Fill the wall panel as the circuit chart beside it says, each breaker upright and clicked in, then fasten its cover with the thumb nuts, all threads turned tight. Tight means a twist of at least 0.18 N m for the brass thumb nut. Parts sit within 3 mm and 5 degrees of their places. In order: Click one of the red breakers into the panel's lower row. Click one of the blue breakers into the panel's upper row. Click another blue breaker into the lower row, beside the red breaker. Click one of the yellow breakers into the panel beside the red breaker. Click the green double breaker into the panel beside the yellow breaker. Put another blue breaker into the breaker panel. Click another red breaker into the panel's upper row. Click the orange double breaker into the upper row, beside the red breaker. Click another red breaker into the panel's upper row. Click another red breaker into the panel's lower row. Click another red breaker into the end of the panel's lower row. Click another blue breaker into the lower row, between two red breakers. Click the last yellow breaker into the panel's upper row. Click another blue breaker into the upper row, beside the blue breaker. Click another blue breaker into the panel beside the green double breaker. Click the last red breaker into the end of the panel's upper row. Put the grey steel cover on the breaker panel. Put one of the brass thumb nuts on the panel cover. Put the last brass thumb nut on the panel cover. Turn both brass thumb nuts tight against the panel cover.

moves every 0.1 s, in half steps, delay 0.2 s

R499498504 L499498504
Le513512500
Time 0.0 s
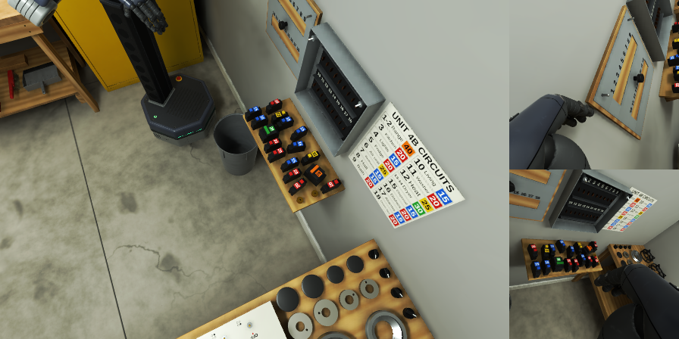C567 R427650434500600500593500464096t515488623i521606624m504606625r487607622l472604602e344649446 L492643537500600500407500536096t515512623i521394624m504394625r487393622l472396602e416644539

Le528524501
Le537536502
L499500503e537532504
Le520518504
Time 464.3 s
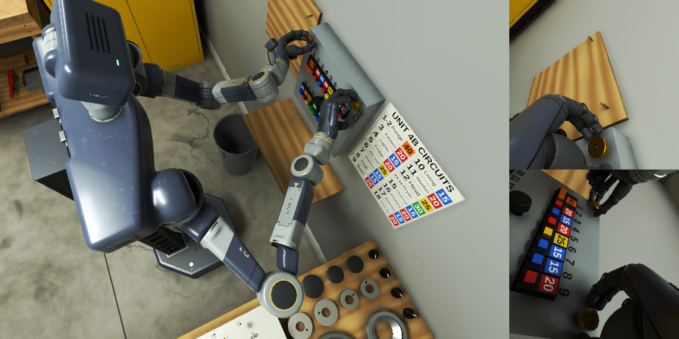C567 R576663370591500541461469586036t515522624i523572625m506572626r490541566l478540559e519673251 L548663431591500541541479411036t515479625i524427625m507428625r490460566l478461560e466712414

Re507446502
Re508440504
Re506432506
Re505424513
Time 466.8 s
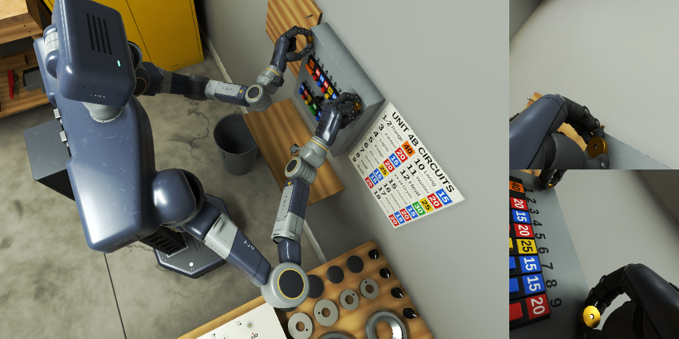C567 R576664370591500542473423558019t515530624i523565625m506564625r490540560l479540554e522672255 L548663431591501542531566432018t516468623i524436625m506434625r490460559l479460554e453716427

R492500503595500543500e490612592 L494500502602502545500r500499498e423464582
R491500503601500546500i498488496r499501498l500501498e487598608 L494500502600502544500t500482494i499510497m500509497
R491498503605500546500t504526490e484580620 L495498504595502543500t500480493i499512497m500510497r500499499l500499499
R491498503606500548500e486556624 L495498504591502542500t501477492i498513496m500512496r499498499
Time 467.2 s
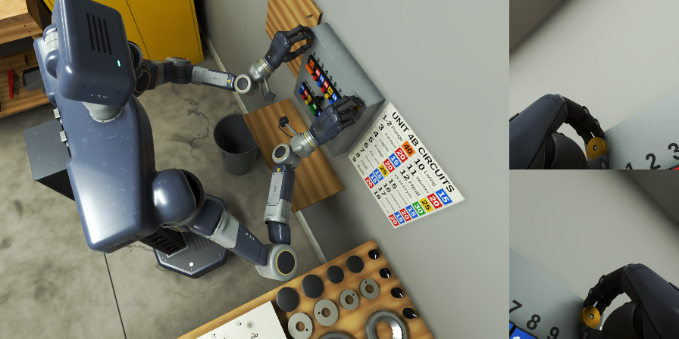C567 R576664370591500542503400493019t515530624i524564625m506564625r490541557l479541553e521698270 L548664431591500542500600501019t516469623i523436625m506434625r490459557l478459552e435713443

R491498503606500548500t504525491i498489497m500488495r500502499e487534621 L493496505586500540500
R492496503606500548500e490514618 L495496504579500538500t501476491i498515495m500514495
R492496501606500548500e493500608 L494494502573500534500i498515495e479362550
R492496501606500548500e494490599 L494494502561502530500
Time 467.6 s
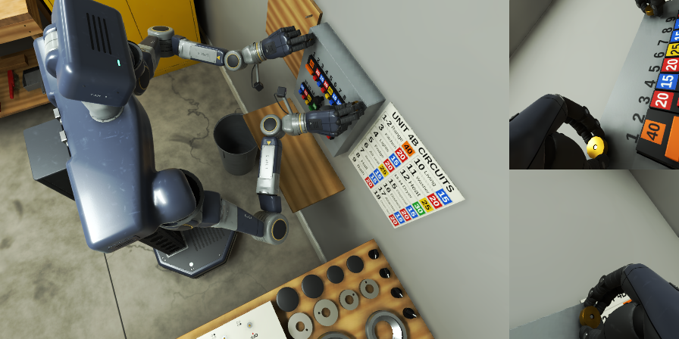C567 R576664371591500542534442426019t515530624i523565625m506564625r490543556l478542551e517711295 L548664431591500542471572563018t516468623i524436625m506434625r490457556l478458551e423694459

R492494501595500543500t504524491e493484583 L494494502546500524500
R492496501556500527500t504523492 L494494502525500512500
R492496501520500508500t504522492i499489496m499488495
hold
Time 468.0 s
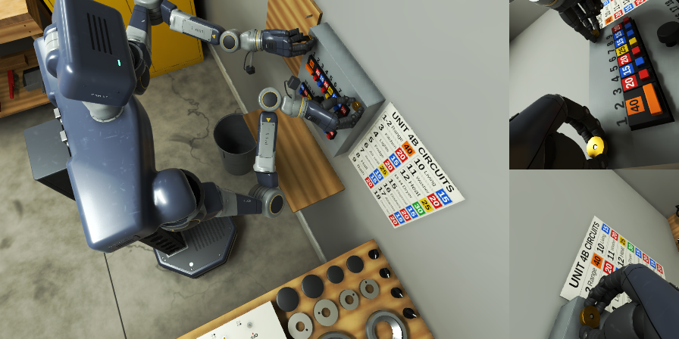C567 R576664371591500542541516410019t515531624i523565625m507565625r490543555l478542551e516710316 L548664432591500542460531586018t515467623i524436625m506433625r490457556l478458551e420665467

R492496501500500500500
Rt503524492i498488496
Rt504526490i498487496m500486494
Rt503519494i498490497m500490496 L496494501t501484495i498511497m500511496
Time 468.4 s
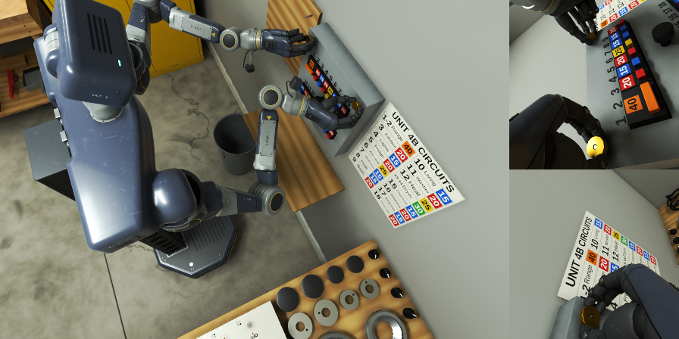C567 R576664371591500541541520411019t515531624i524565625m506565625r490543555l478542551e515710318 L548664432591500541461530587018t515467623i524436625m506433625r490457556l478458551e419663467

R491496499497500497500t501505498i500497499m500497499 L496494499492498496500t500495499i499503499m500503499
R492496496487500494500t500499500i500501500m499501500e489514498 L495494498487498494500t500501500i500499500m500499500
R492498496462500482500t500498500i500502500m500502500 L497494497470500487500t500502500i500498500m500498500
R493498498434500468500t500497500i500503500m500504500 L497492497452500477500t500503500i500497500m500497500e512622481
R497498499412500459500t500495500i500504500m500504500 L499492496436500469500t500505500i500496500m500497500e519644464
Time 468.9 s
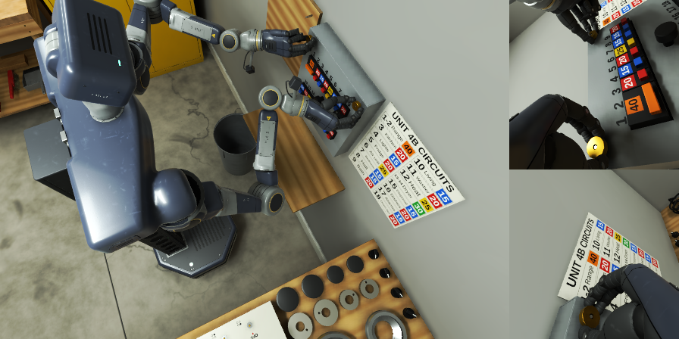C567 R576664371591500541541515410022t516529624i524566625m506565625r490543555l478542551e514711318 L548664432591500542460533586020t515468624i524435626m506431626r490457556l478458551e420664467

R499498498399500454500t500493500i500506500m500506500r500499502l501498503 L501494496427500466500t500508500i499495499m500495499r500501502l500501501e527640448
R499500496396500451500i500504500m500505499r500498506l500498505 L501498496419500462500m500499500r500502506l501502505
R500502494396500451500i500501500m500502500r500498504l500499504 L500498494414498460500t500505501i499498500r500502505l500502504e545606429
R501502496394500452500r500498506l500499502 L499498492409498458500r501503505l501502504
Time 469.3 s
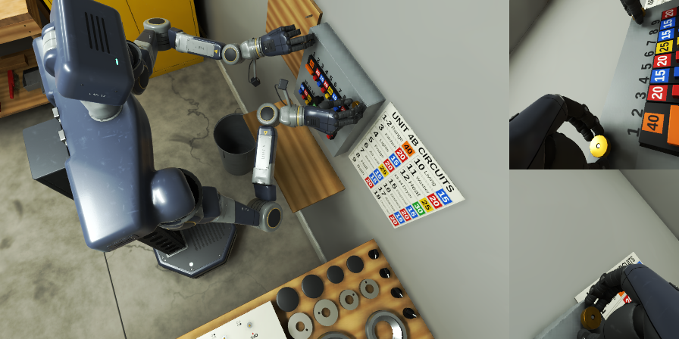C567 R575663371591500541535449422031t515524624i524571625m506571626r490543556l478541551e514715302 L547663432591501541472574561030t515473624i524430626m506427626r490457556l478459551e423693460

R499498496394498452500r500499505l500500502e510454382 L500498494406498456500r500502503l501501505
R499498496397498453500 L499500496404498455500r500501503l501500504
R499498496399500454500l501500502e520408393 L499500498402498456500r500500502e576530427
R499498496405500457500r500500502l501500502 L499498498399498454500
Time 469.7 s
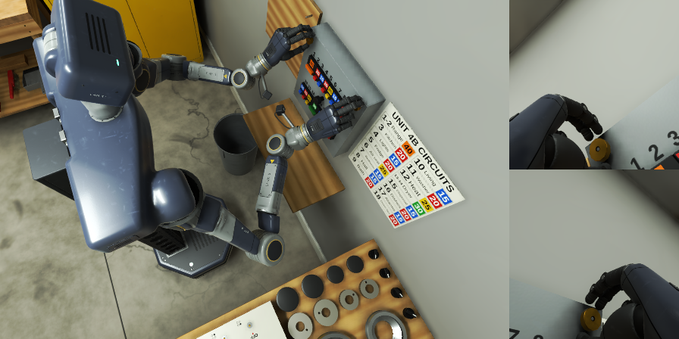C567 R575664371591500541506401487036t515521624i524572625m506573626r490540563l478539556e515710278 L548663431591500541501600497036t515478625i524428625m506428626r490461563l479461556e434713443

R497496499410498459500e520376423 L497496499397498453500r500499501l500500501
R496496499417498463500l500500502 L497498499396498451500r500499501
R497496499425500467500 L497494499396498451500r500499501e579474441
R496496501435500472500 L497494499399500454500
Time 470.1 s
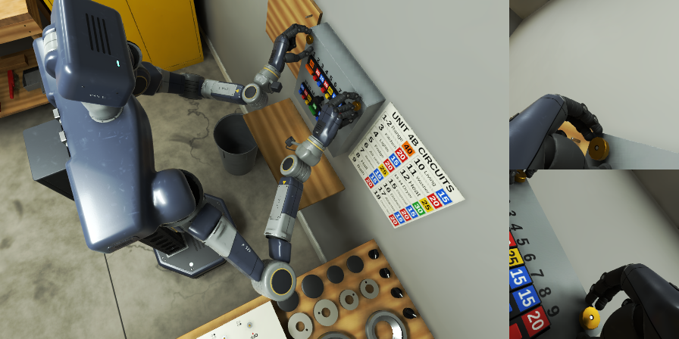C567 R576664370591500541474422557036t515521624i524572625m506573626r490540566l479539558e519688257 L548663431591501541531564430036t515478625i523428626m506428626r490461565l479461559e450718427

R497494503447500476500e506384492 L497496499410500459500r500500501e538482470
R497496503472498486500 L498498501447498476500e533482474
R495496504492498496500 L497496503483498493500
L498498501
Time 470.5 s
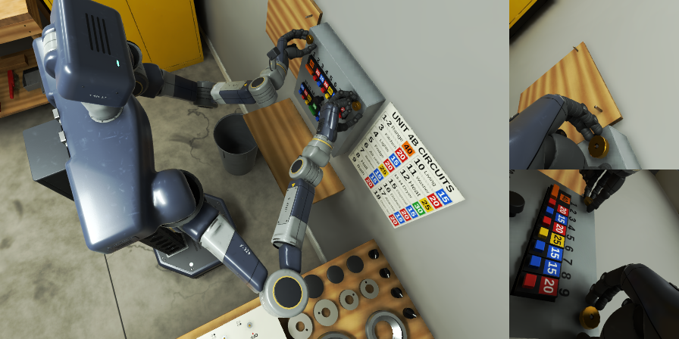C567 R576664369591500541461466586036t515521624i524572625m506573626r490540566l479539559e520661251 L548663430591500541540487409036t515478625i523428626m506428626r490460566l479461560e465712416

hold
R496498501t500504500i500495500m500495500 Lt500494500i500505500m500506500
Rt500510500
Rt499506500m500494500 Lt500494500i500505500m500506500
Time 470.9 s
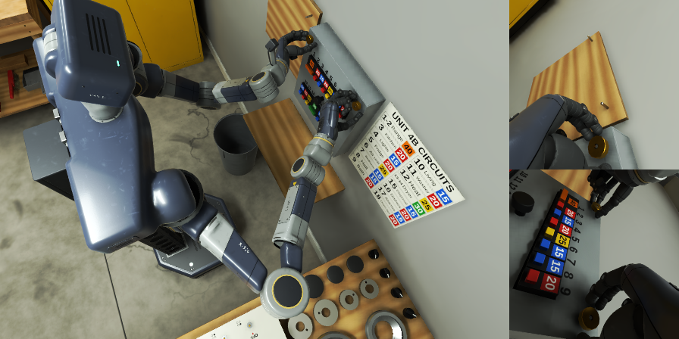C567 R576664370591500542460470587036t515521624i524572625m506573626r490540566l479539559e520659251 L548663431591500542541479411036t515478625i523428626m506428626r490460566l479461560e467712414

Rt499504500i500495500m500494500 Lt500495500i500506500m500501500
Rt500499500i500495500m500495500 Lt500497499i500502499m500503498
Rt500502499i499499500m500499499 Lt501489497i499506498m500507497r500500498l500500498
Rt501514496i499496498m500495497r500500498l500500498 Lt502480493i499510497m499512496r500500497l501500497
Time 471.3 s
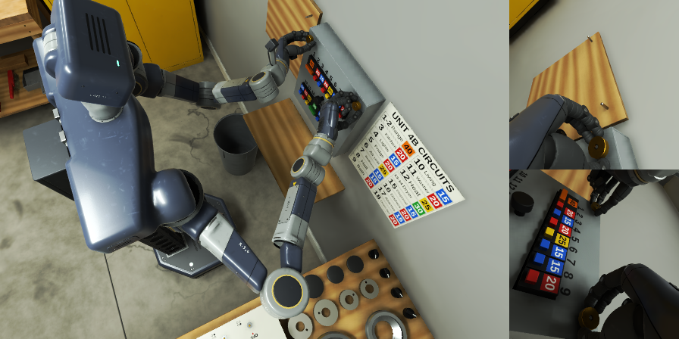C567 R576664370591500542460469586024t515528624i524566625m506566626r490540566l479539559e520659251 L548663431591500542541479411024t515472625i524433626m506432626r490460566l479461560e467712414

Rt502524492i498492497m500491495r500500497 Lt502478492i499511497m499512496
R496498499505500502500t503527490i498489496m500488495l501500497 L496498499510500505500t501484495i499509498m500509497r500500497l501499497
R497500497523500511500t502525491r500500497e501552502 L497500497548500522500t501482494i498510497m500511496r500500497
R497502497543500519500t502525491i498488496m499487495r500500497l501501498 L498500494585500538500t501480493i498511497m500513496l500500498
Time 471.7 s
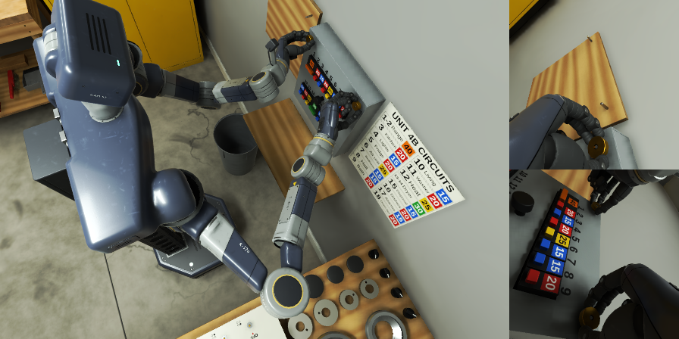C567 R576664370591500542460469586019t515530624i524564625m506565625r490540564l478539558e520659251 L548663431591500542541480411019t515468624i524435625m506434625r490460563l479461557e467712414

R497502497560502528500l501501498 L499502496601502546500t502477491i498513496m499514494r500500497l500500498e435522556
R497502499573502532500r500500497l500500498 L497502497605502546500t502476490l500500498
R496502499580500536500i499488496m500486494l500500498e484630558 L497504499605502546500m500514494r500499497l500499498e417512567
R496502499586500540500 L496504499603502547500t501480493i498511497m500512496l500499498
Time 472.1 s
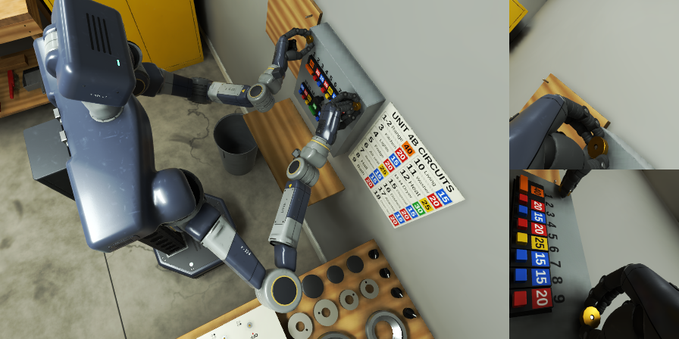C567 R576664370591500542469434569019t515531624i523564625m505565625r490540561l479540555e519678253 L548663431591500542537548420018t516468624i524435625m506434625r490460560l479460554e458716422

R496502501591500542500r500501497l500501498e484604588 L494502502604502549500t501478492i498512496m500513495r500499498l500499498e418488575
R494502502595500543500 L496500501601502547500t501476491i498513496m500514494r499499498
R495502504600500544500e486572613 L495500504599502546500l500499499e429448582
R495500504603500547500r499501498l500501499 L495500504595502543500r499499499
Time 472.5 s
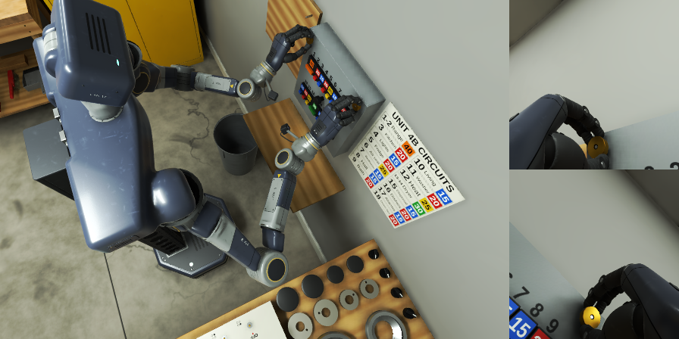C567 R576664370591500542495401511018t515532624i524564625m506566625r490541558l479540553e515704267 L548664431591500542508598482018t516468624i524435625m505434626r491459557l479459552e439716437

R493500505604500549500e495530620 L495500504591502542500
R493498505604500549500e501510618 L495498504587502542500e457398572
R493498505604500549500r500502499l500500499e504496615 L495496504581500538500t500477491i498514495r500498499
R493496505606500548500e504484609 L495496504573500534500
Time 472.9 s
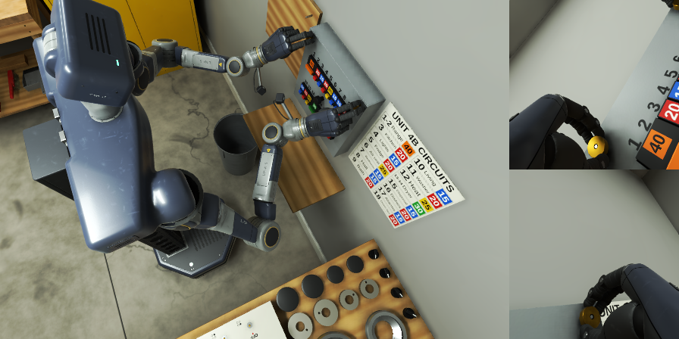C567 R576664371591499542528426439018t515532624i524564625m506566625r490542556l478542551e512716292 L548664432591500542476583551018t516467624i524435625m506434625r490458556l478458551e425703454

R493496505606500548500e503476599 L495494504561500530500
R493494505594500546500e499474583 L495494504548500523500
R493496505556498527500e500482549 L495496504525500512500
L495496504506500504500
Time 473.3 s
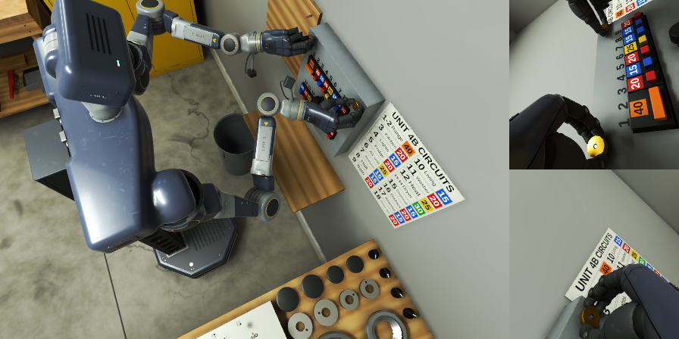C567 R576664371591499541541502409018t515532624i524564625m506566625r490543556l478542551e513714314 L548664432591500542462538584018t515467623i524435625m506433626r490457556l478458551e420674466

R493496505503498501500
hold
R493498505t501517494i498491497m500490496 L494496502t501484494i498510497m500512495
R494498500497500499500t500505499i499497499m500497499 L496494499495498498500t500495499i499503499m500504499
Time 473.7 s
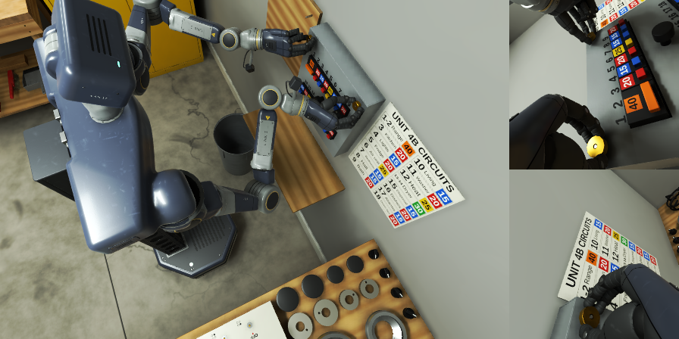C567 R576663371591500541540520411018t516532624i524564625m506566625r490543556l478542551e513712320 L548664432591500541461530587018t514467623i524435625m506433626r490457556l478458551e419665467

R493498498492500496500t500499500i500501500m500501500 L497494497490500495500t500501500i500499500m500499500
R493498498480498492500t500498500i500502500m500502500 L496494495480500490500t500502500i500498500m500498500
R496498499462498483500t500497500i500503500m500503500 L497494497462500483500t500503500i500497500m500497500e511580488
R497496499437500471500t499495500i500504500m500504500 L499492496439500470500t500506500i500496500m500497500r500500501e517624471
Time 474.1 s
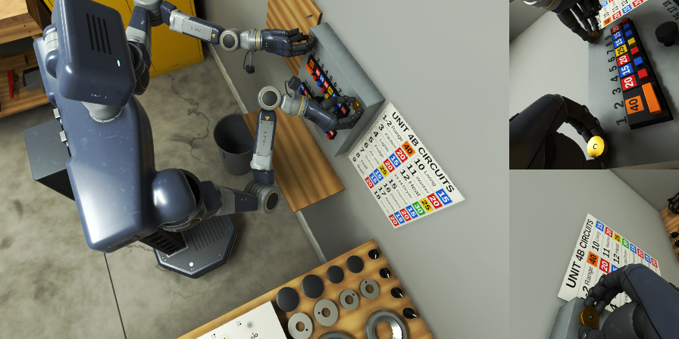C567 R576664371591500541541516410022t516530624i524566625m506567625r490543556l478542551e512712320 L548664432591500541461535585021t514468624i524433625m506431626r490457556l478458551e420666467

R499496498417500461500t499493500i500506500m500506500r500499502l500499501 L501492496421498462500t500508500i500494500m500496499r500501502l500500503e527650450
R499498498406500456500i499505500m500504500r500498506l501498505 L500496494412498459500t501507501i499495500m500498500r500502506l500501504e536640434
R499500496404498455500i499502500m500501500r500498504l500499504 L500498494410500459500i500499500r500501504l501502506
R498500494405498457500r500498507l501499506e499502399 L500498494411500457500i500501500m500501500r500502506l500501503
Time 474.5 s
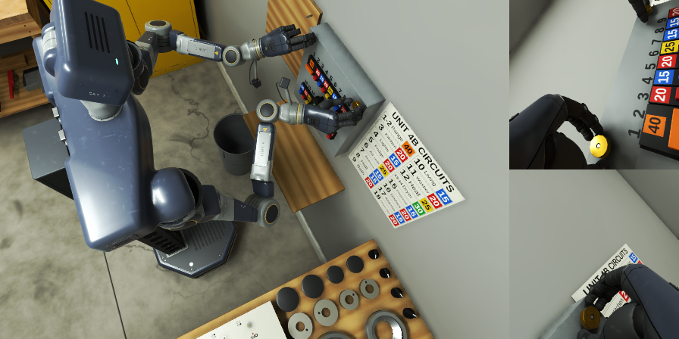C567 R575663371591500541538460417033t515524624i525572625m506572625r490543556l478541551e513715309 L547663432591501542474578556033t514475624i524427625m506427626r490457557l478458552e423691461

R498500494405500457500 L498498494411498457500t500501500i500502500r500501505
R499498496404500455500r500499505l501499504e508468394 L499498496412498459500r500502503l500500502e566550428
R499498498404498455500r500500502l500500502 L499500498417498463500r500500502
R499498498404498455500e518428394 L499500498450498477500r500500501
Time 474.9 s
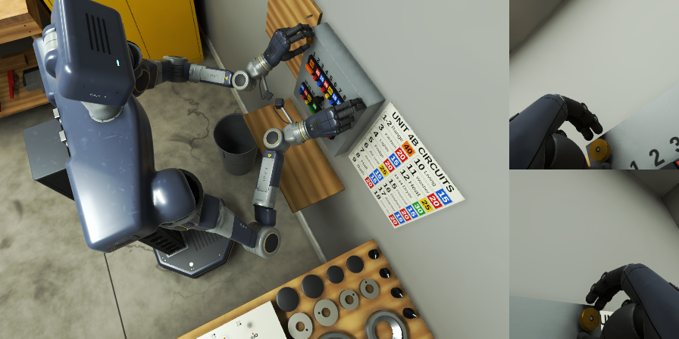C567 R575664370591501541514406470036t515522624i524573625m506572625r490540564l479539558e512716287 L548663431591500541504600492036t515478625i524427625m506427626r490460564l478460556e433713444

R499498498410498459500r500500501l500500501 L499500498482498491500r500500501
R497498499445498475500 Lr500500501l501501501
R496498501482500491500
hold
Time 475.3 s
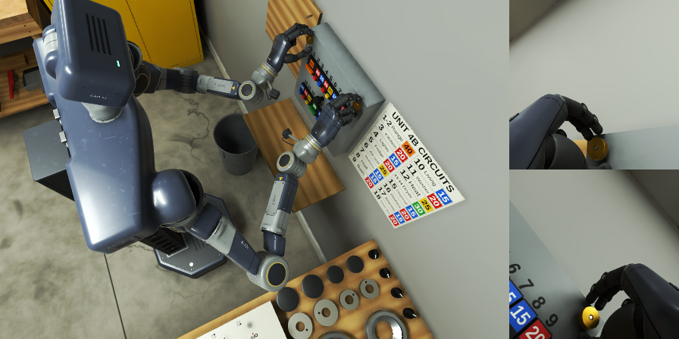C567 R576664370591500541483408536036t515522624i524573625m506572625r490540566l478539559e515702265 L548663431591500542518590461036t515478624i524428625m506427625r490460565l478460558e442717435

hold
hold
hold
R499496496 L497498497
L497498497
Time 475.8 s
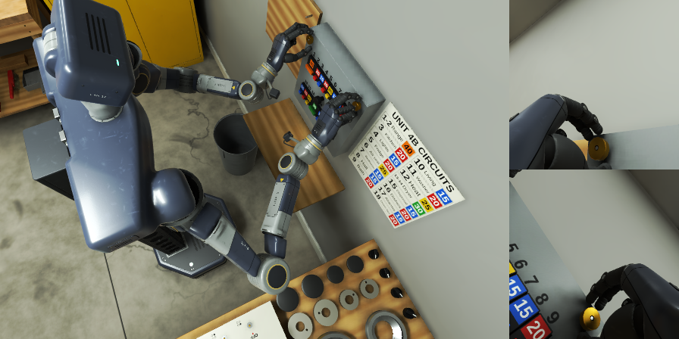C567 R576664370591500541482410539036t515522624i524573625m506572625r490540566l479539560e516700263 L548663431591500542518590461036t515478624i524428625m506427625r490460566l479461559e442717435

R497496499
hold
hold
hold
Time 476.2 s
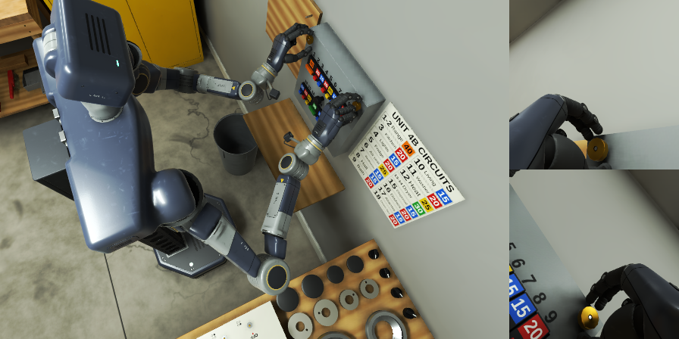C567 R576664370591500541482410539036t515522624i524573625m506572625r490540566l479539560e516700262 L548663431591500542518591461036t515478624i524428625m506427625r490460566l479461559e442717435

Rt500507500i500493500m500495500 Lt500495500i500505500m500505500
Rt500509500i500490500
Rt500503500i500494500m500495500 Lt500495500i500505500m500505500
Rt500503500i500496500m500495500 Lt500496500i500505500m500506500
Rt500499500i500499500m500499500 Lt500496500i500505500m500505500
Rt501508498i499495499m500497498r500500498l500500499 Lt500500499i500501500m500501500
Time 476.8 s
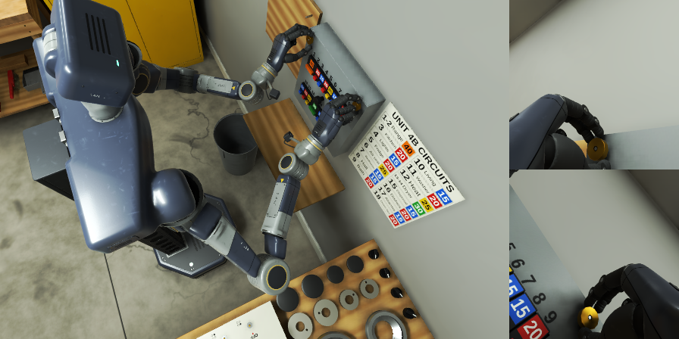C567 R576664370591500541482410539024t515528624i524566625m506567625r490540566l479539560e516700262 L548663431591500542518591461027t515474624i524432625m506432626r490460566l479461559e442717435

Rt501512497i499494498m500496498r500500497l501500497 Lt501493498i499503499m500504498r500500499
Lt502482494i499507497m499509495r500500497l500500498
Rt501513497i499492498m500495499r500500497l501501497 Lt503473491i498513496m499514494
Rt501515496i499491498m499493498r500500497l501501497 Lt502479493i499510497m499512495r500500497l501500497
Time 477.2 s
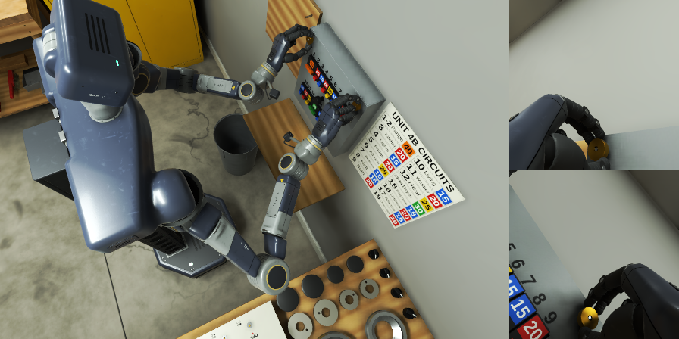C567 R576664370591500541482410539021t515529624i524565625m506565624r490540565l479539559e516700262 L548663431591500542518591461022t515472624i524435625m506434626r490460566l479461559e442717435

R497502499t502517495i498489497m499492497 L497502497t501483494i499508497m500511496r500500497
R501510496503500501500r500500497l500500498 L498510494503500501500t502480493i499510497m500512495r500500497l501499498
R500514494513500506500t502518495i498488497m500492497l500500498 L500514494513502506500t502478491i498511496m500514494r500500497l500500498
R501512496531500515500t502519494i498485496m500489496r500501497l500500498 L499512496531502515500t502478492i497513496m499516494r500500497l500500498
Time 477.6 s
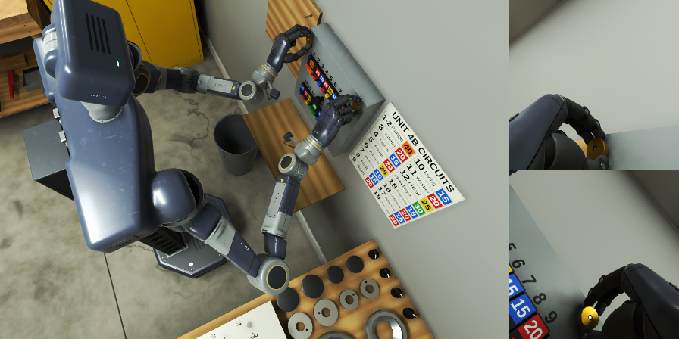C567 R576664370591500541482410539019t515530624i524565625m506564625r490540561l479540555e516700262 L548663431591500542518591462018t515469623i524437625m506434625r490460562l479461556e443717435

R501508497541500520500t502519493i497481494m500485494l500501498e492540539 L499510496541500520500t501480492i497515495m499517493l500500498
R500508500543500521500t503520492i497479493m500484493r500501498e494536542 L499508496543500521500t499481493r500499497l500499498e468482536
R500508500541500522500l500501499 L499508496541502522500
R499508498541500522500r499501499l500501499 L499508496542502524500
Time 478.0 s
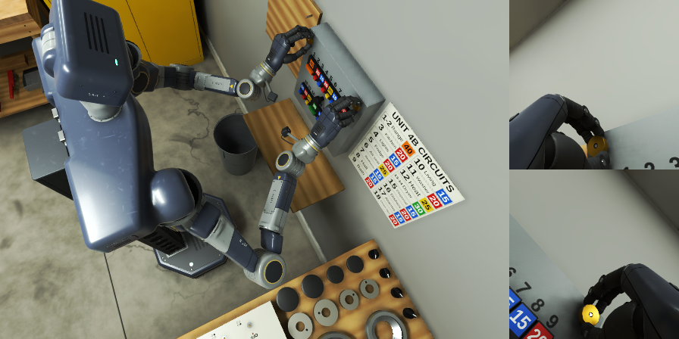C567 R576665370591499542490403520018t515534623i525568626m506566625r490541558l479540553e514706267 L548664431591499542510598480017t519465623i524434626m505433626r490460559l479461554e438716439

R500508500541500522500 L499508496541502522500t495482492i498518494r500499499l500499499
R498508501541500520500 L499508496541502520500
R498508501538500518500t504518493m500485494r500501499 L499508498539500520500
R498508501536500519500 L497508499539500520500t495482492i497517494r499499499l500499499
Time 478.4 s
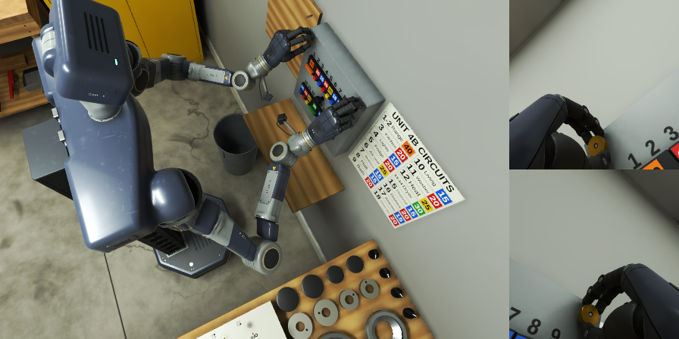C567 R576665370591499542504401489017t514534623i526567626m506566625r490541557l478542551e512713277 L548664431591499542496599511017t520465623i524433626m505433625r490459557l479459552e432711446

R498508501529500517500t504516494i495482494m500486495r500501499 L497508499529502517500e480468528
Rt504515495i495484495 L497508499514502510500
Rt505514495m499487495 Lt495482493r500499499
Ri495484495
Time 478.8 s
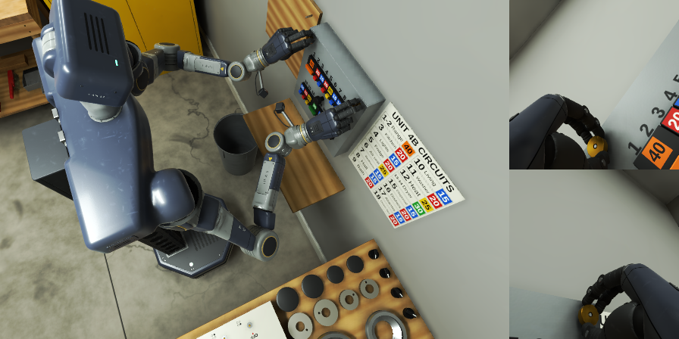C567 R576665370591499542516408464017t513534623i527567626m507566625r490542556l478542551e511716286 L548664431591500542484592536017t518466623i524434625m505433625r490458556l478458551e427704453

R498508501501500502500t504514495m499488495
Rt501514495i495481494
Rt500517494i496479493m500488495
R498502501t500509497i498489497m500494498 L496502501t499490497i499508498m501509497
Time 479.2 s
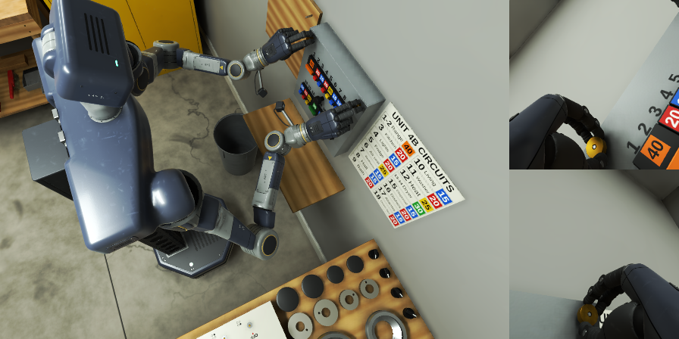C567 R576665370591499542516409462018t518534623i525568626m506564625r490542556l478542551e511717286 L548664431591500541483591538017t515466623i523435625m505432626r490457556l478458551e427703453

R498494501498500501500t499500500i501500500m501500500 L496494499498500501500t501500500i499500500m500501500
R496490501488500496500t500499500i500502500m500502500 L496490499488500496500t500501500i500498500m500498500
R496492499475500490500t500498500i500504500m500504500e509484471 L496490499475498488500t499502499i500497500m499497500
R496492499455500480500t500498500i500505500m500504500e512472449 L495492498454498478500t499502499i500496500m500495500
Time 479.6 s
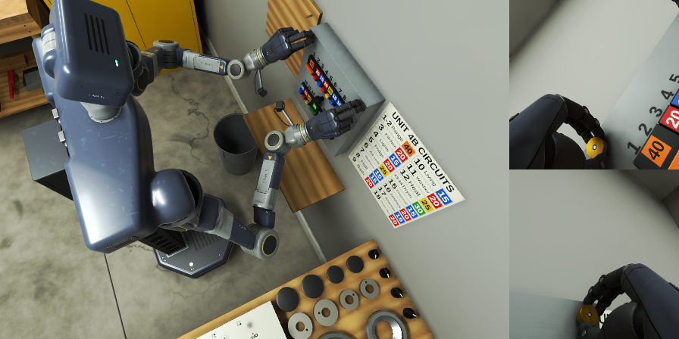C567 R576665370591500541517409462019t518532624i525568626m505564625r490542556l478542551e511717286 L548664431591500541483591538019t515468623i524435625m505432626r490457555l478458551e427703453

R497494499434500468500t500494500i500506500m500507500r500499502l500499501e513460428 L497494497434500470500t499505500i500494500m500495500r500501502l500501501
R499496496422500464500t499493500i499503499m500505500r500497503l500498504 L498498494424500463500t499506501i500496500m501498500r500502506l501502505
R500500494417500463500t498493500i499500499m501503500r500498506l500499503e519428413 L500500494419498462500t500507501r500501505l500501504e564536435
R501502496435498472500t498495500r500499504l501499505 L501502496435498472500i500499500r500501503l501502506
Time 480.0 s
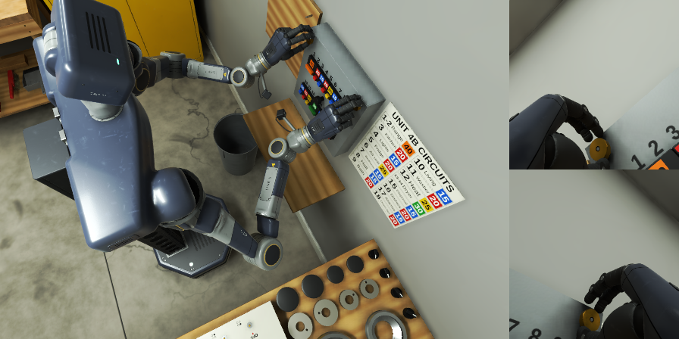C567 R576663371591500541502400495029t518527624i525573626m506569625r490542556l478542551e513711276 L548663431591501541497600505029t514473623i523431625m505428626r490458556l478458551e432712445

R499502498468498488500t498498500r500500503l501499504 L499502498469500485500t501502500r500501505
R495500504492500496500t499500500r500500502l501499504 Lr500501505
R495498504r500500502 L496500506500498500500m501500500l500500502
Rt500501500r500500502l500500502 Lt500499500
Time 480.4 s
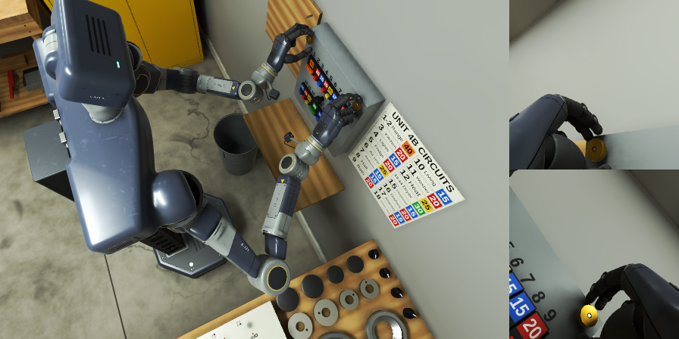C567 R576664369591500542483409539038t516520624i524573625m507572625r490540562l479540557e516699262 L548663430591500541517591462037t515480624i523428625m506427626r490460562l479461557e442717435

Rr500500502
Rt500508500i500492500m500492500r500500502 L497498497t500492500i500508500m500506499
Rt500503500i499499500m500499500 Lt500490500i500510500
Rt501512498i499495499m500495499r500501499l500500498 Lt500496500i500504500m500505500
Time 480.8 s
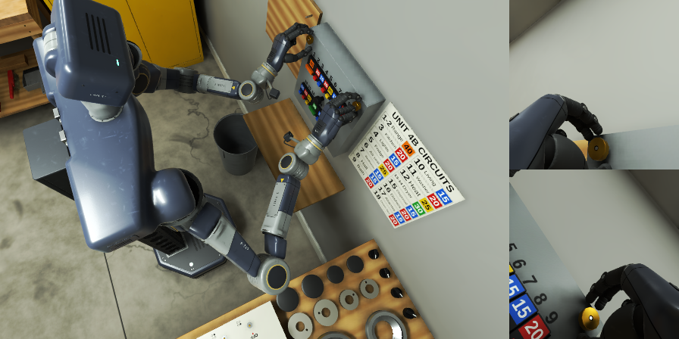C567 R576664370591500541482410539037t515521624i524573625m507572625r490540564l479539559e516700262 L548663431591500542518591461036t515479624i523428625m507428626r490460566l478461559e442717435

Rt500504500i500495500m500495500r500500501l501500500 Lt500497500i500504500m500504500
Ri500496500m500496500 Lt500501500i500501500m499500500
Rt499496501i500502501m500496501 Lt501490497i499506498m500504498r500500499l501500499
Rt501508498i499498499m500498499r500500499l500500499 Lt502479493i499510496m499509496r500500497l501500497
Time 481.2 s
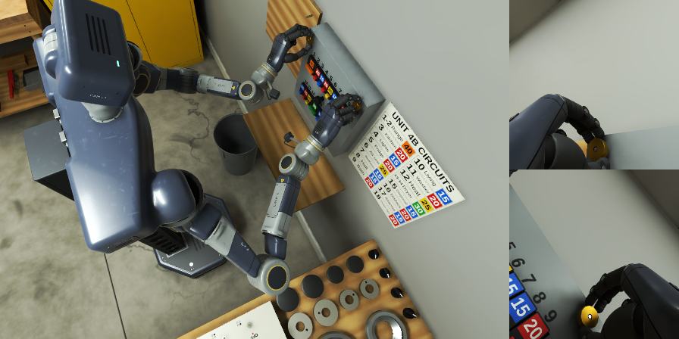C567 R576664370591500541482410539023t516529624i524568625m507567625r490540565l479539559e516700262 L548663431591500542517591462023t515472624i524435625m507433625r490460566l478461559e442717435

Rt502519494i499492498m499493497r500500497l500500498 Lt502481494i499510497
Rt502520494i499491497m499492496l500500497 Lt501483495r500500497
Rt501513496i499493498m499493497r500500497 Lr500500497l501499498
R496502499t501515495i499492498m500492497r500500497l501501497 L497504499l501499498
